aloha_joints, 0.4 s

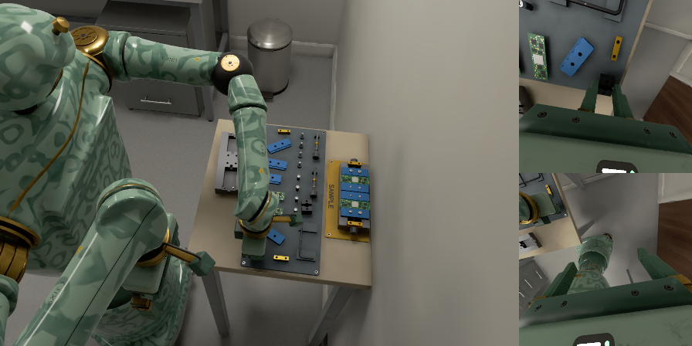R joints 136 54 -95 125 -98 120 -148, 348 -212 1155, 0 0 -100, 0 -100 0, 110. L joints 100 3 -107 81 120 -87 104, 474 -35 895, 0 0 -100, 1 -100 0, 26. Torso joints 306. Base. Camera 525 -419 1804, -6 55 -83, 99 13 1
[1.745, 0.049, -1.872, 1.419, 2.086, -1.516, 1.808, 0.23, 2.375, 0.935, -1.665, 2.184, -1.719, 2.102, -2.591, 1.00, 0.306, 0.000, 0.000, 0.000]

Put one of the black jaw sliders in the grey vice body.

[1.852, 0.216, -1.868, 1.675, 2.123, -1.531, 1.893, 0.20, 2.375, 0.933, -1.665, 2.184, -1.719, 2.102, -2.589, 1.00, 0.306, 0.000, 0.000, 0.000]
